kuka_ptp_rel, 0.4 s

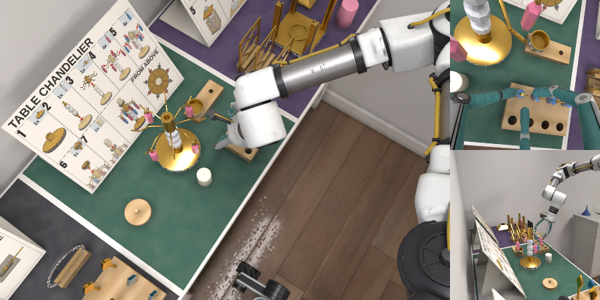R joints 60 78 -88 117 -134 64 -21, 433 -397 99, 34 -19 -92, -31 -95 8, 29, tips 0 -21 200, 18 10 200, -18 10 200. Torso joints 496. Base. Camera 227 -51 1078, 19 -28 -94, -84 -54 -1

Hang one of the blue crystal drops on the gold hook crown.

PTP_REL {A1 -1.22, A2 -2.52, A3 -2.49, A4 -3.52, A5 -2.62, A6 -2.78, A7 2.18}
